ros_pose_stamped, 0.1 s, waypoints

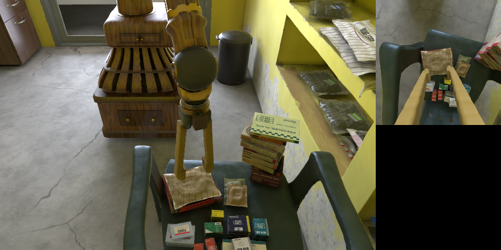R 982 303 571, 0 0 -100, -34 94 0, 60. Camera 1496 297 1167, -76 -2 -64, -1 100 -1
pose: {position: {x: 0.9821, y: 0.3028, z: 0.5707}, orientation: {x: 0.170, y: -0.985, z: 0.000, w: 0.001}}
gripper: {position: 0.0602}

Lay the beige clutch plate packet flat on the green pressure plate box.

pose: {position: {x: 0.9821, y: 0.3028, z: 0.5107}, orientation: {x: 0.168, y: -0.986, z: 0.001, w: -0.001}}
